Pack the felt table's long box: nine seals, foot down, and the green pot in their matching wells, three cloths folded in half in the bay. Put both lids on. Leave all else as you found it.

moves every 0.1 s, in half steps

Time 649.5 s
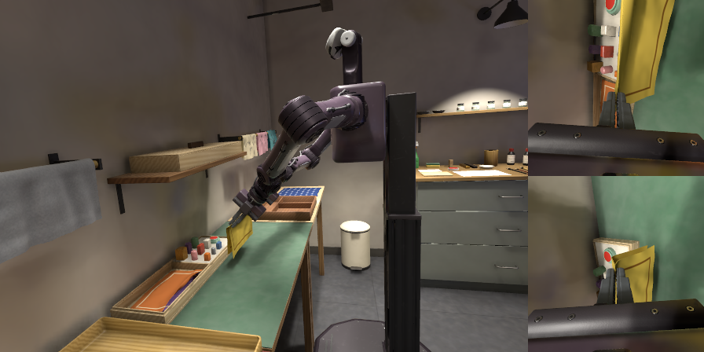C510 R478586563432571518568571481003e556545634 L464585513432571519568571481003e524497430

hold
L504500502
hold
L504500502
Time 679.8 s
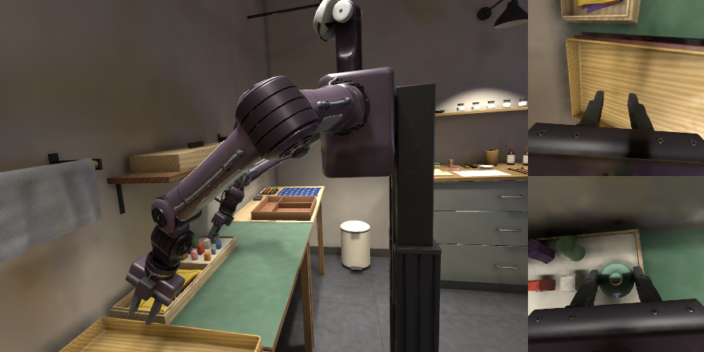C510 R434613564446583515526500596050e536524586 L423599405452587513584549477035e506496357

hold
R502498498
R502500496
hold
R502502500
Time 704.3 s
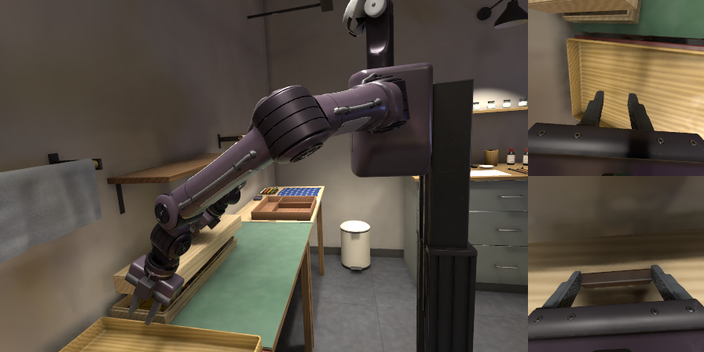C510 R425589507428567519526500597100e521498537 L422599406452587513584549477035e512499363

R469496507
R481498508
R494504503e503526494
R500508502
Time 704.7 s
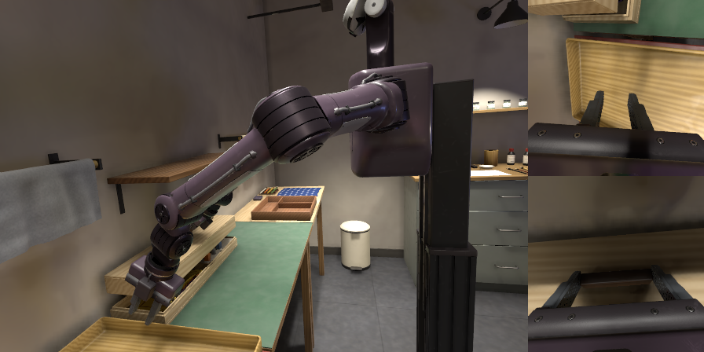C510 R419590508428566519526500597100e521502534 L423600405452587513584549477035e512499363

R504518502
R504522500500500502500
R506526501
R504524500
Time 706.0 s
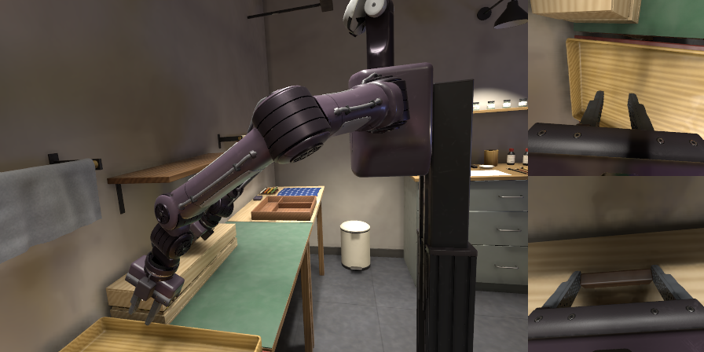C510 R419600508427566519526500597100e523511532 L423600405452587513584549477035e512499363

R506502503
R506502501
R506504501
R504504500
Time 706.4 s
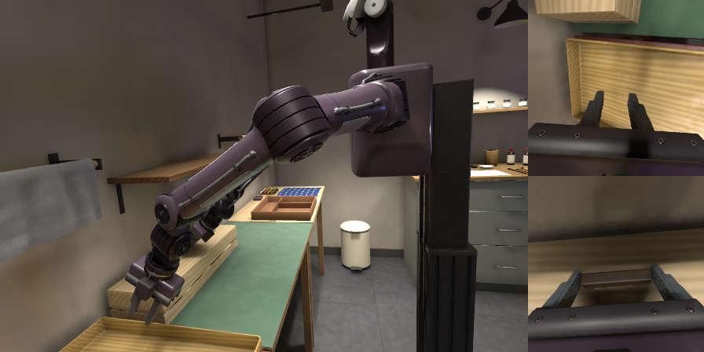C510 R419601508427566519526500597100e523512532 L423600405452587513584549477035e512499363

R504502502
R504502502
R504502502
R504502500500500500500
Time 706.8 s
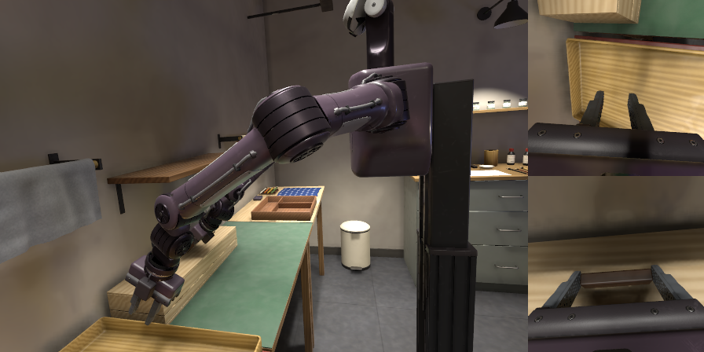C510 R419603508428566519526500597100e523513531 L423600405452587513584549477035e512499363

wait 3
R506500503
R506502503
R506504503
R506506503
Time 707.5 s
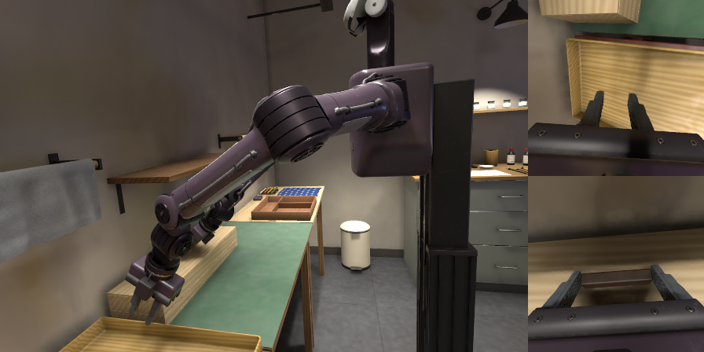C510 R419603508427566519526500597100e523513530 L423599405452587513584549477035e511499363

R506508503
R506510503
hold
hold
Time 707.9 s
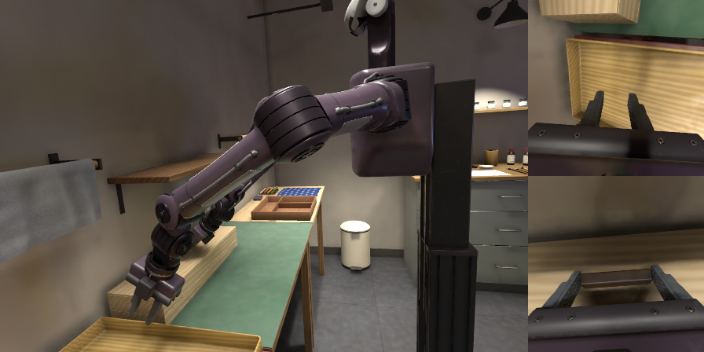C510 R419603508427566519526500597100e523514530 L423599405452587513584549477035e511499363

R506506503
R506500503
R506496503
R504492502
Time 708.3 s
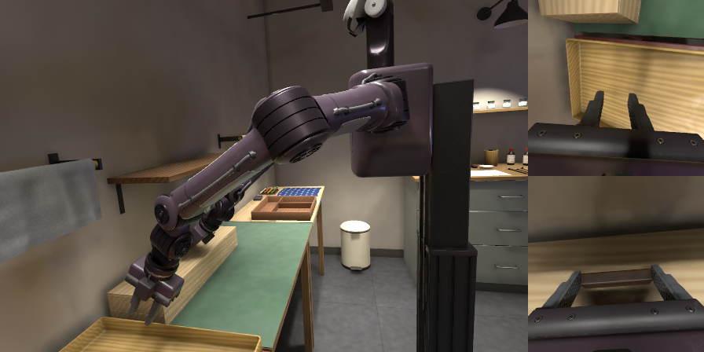C510 R419603508427566519526500597100e523513531 L422600406453587513584549477035e511499363

hold
hold
hold
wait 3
R506498503
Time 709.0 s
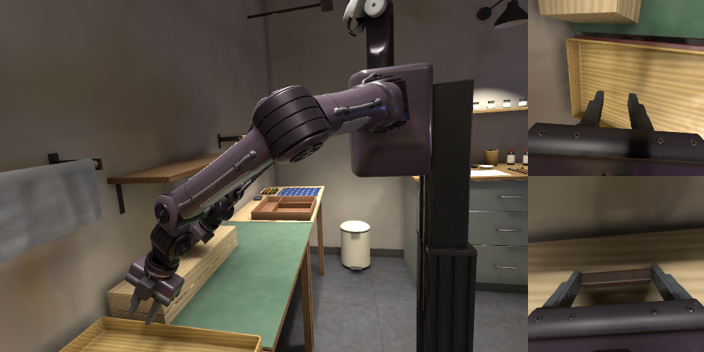C510 R419602508428566519526500597100e523513531 L422599405452587513584549477035e512499363

R506502503
R504504502
R504506500
R504510500
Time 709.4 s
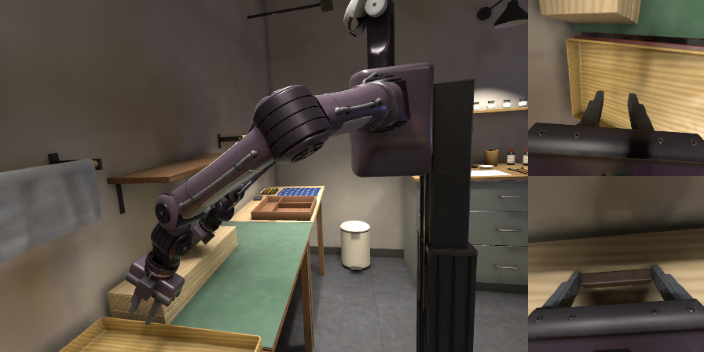C510 R419603508427566520526500597100e523514530 L423599405452587513584549477035e511499363

R504514500
hold
hold
R504510500498500498510
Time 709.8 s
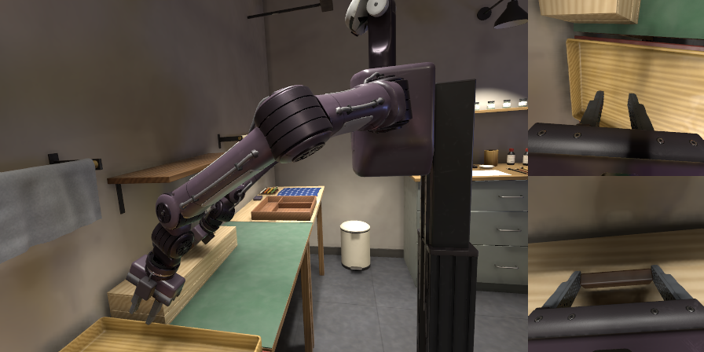C510 R419603508427565520526500597100e523514530 L423599406452587513584549477035e511499364

R504506500
R504502500
R504500500
R504500500500500498500
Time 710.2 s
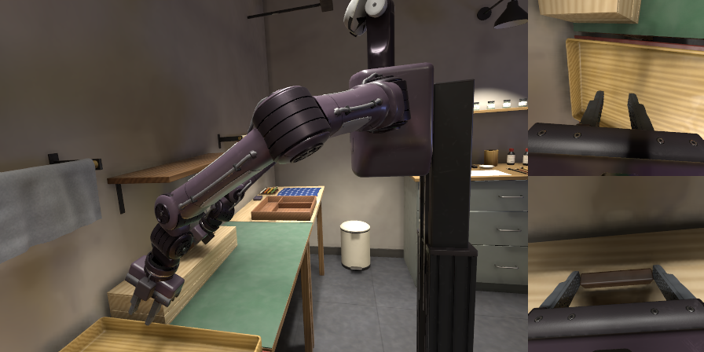C510 R419603508427566519526500597110e523514530 L422600406453587513584549477035e511499363

hold
hold
hold
hold
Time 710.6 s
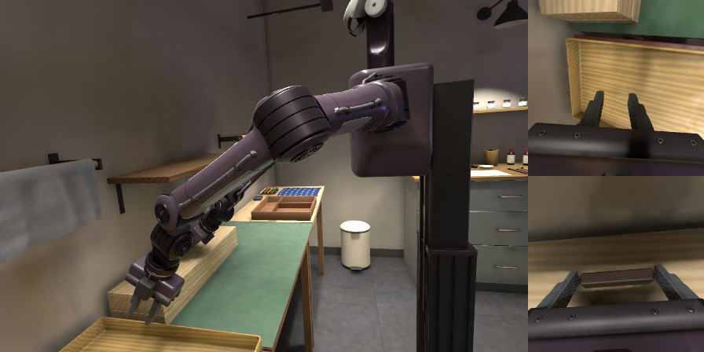C510 R419603508428566520526499597110e523514530 L423599405452587513584549477035e512499363

hold
R512490499 L506496501500500500540
R523482496 L510494501500500500540
R534470498 L514490499500500500540
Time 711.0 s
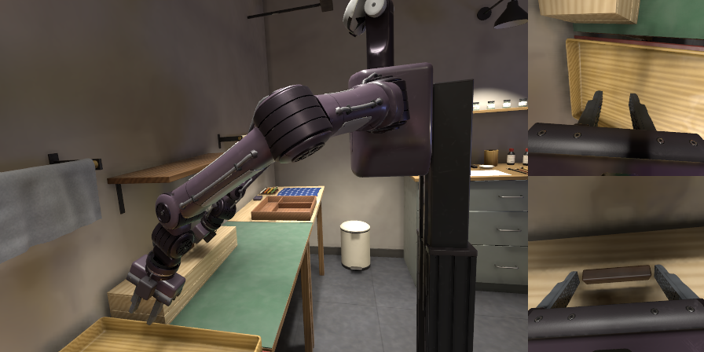C510 R422601507428566520526499597110e523512533 L424599405453587513584549477045e512499363

R545464495 L519488496500500500540
R560464500 L523486494500500500540
R572470506 L525484495500500500540
R579474512 L529482493500500500529
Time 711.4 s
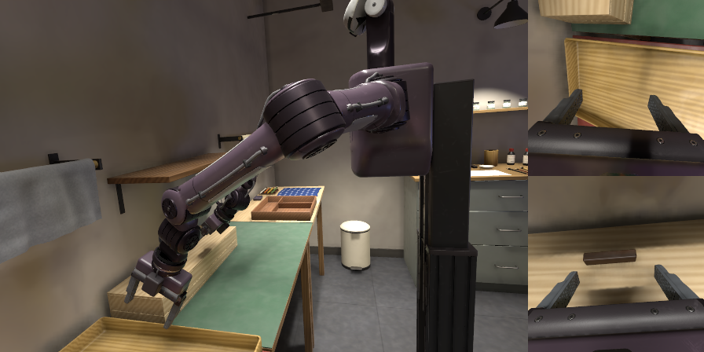C510 R435594507427566520526500597110e524504545 L428596404453587513584549477103e516497359

R581478515500500502500 L531480495
R581480517e515478544 L531482493
R581480517 L529482493
R579478514500502502500 L529482493
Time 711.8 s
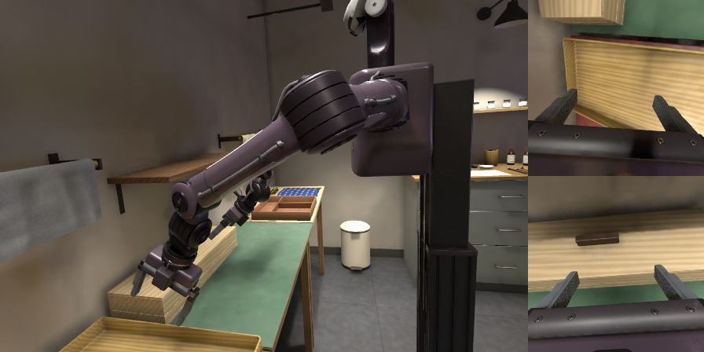C510 R453589511427565519526500597110e527498556 L434593402453587513584549477110e521496355

R579482514 L527482495
R571482516 L523486496
R559484514 L521488496
R543490511 L516492498
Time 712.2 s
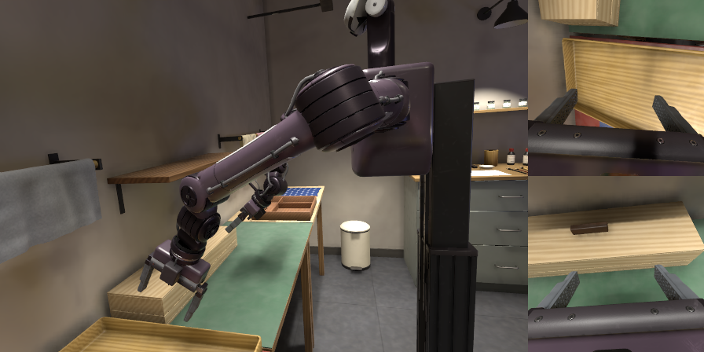C510 R467585513426565520526500597110e532497565 L439590401453587513584549477110e526495352

R530494505 L510494497
R516496502
hold
hold
hold
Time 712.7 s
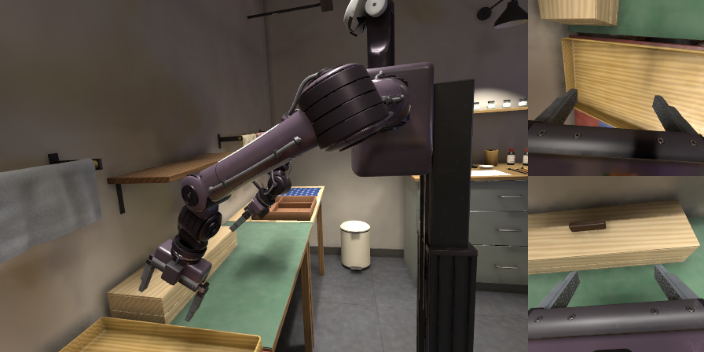C510 R469585514426565520526500596110e533498566 L439590401453587513584549477110e527495351

hold
hold
L504496502
L504496504
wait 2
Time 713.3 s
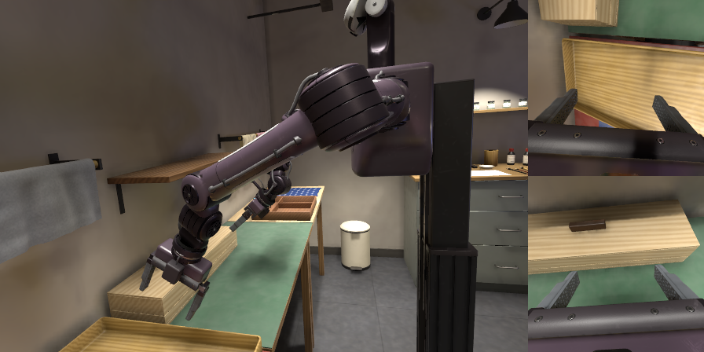C510 R469585514427565520526500596110e533498566 L440589401453587513584549477110e527495351

L504498500
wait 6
R504498502500500502500
hold
hold
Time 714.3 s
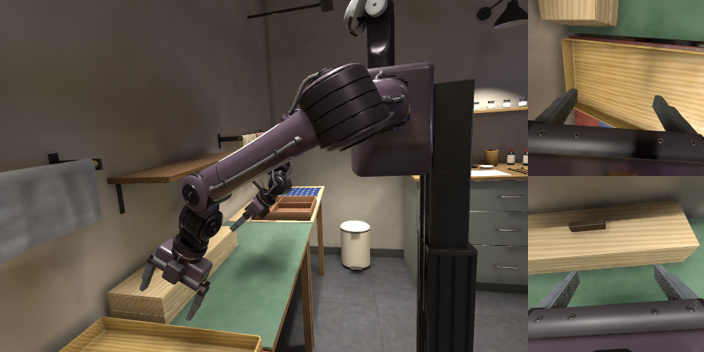C510 R469585514426564520526500596110e533498566 L440589401453587513584549477110e527495351

R502498500
hold
hold
hold
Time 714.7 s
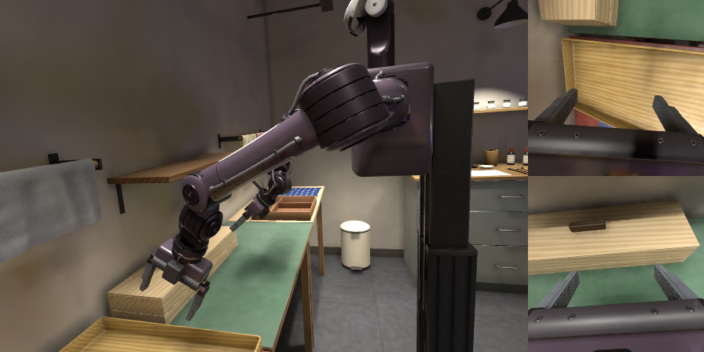C510 R469585514426564520526500596110e533498566 L440589401453587513584549477110e527495351

done
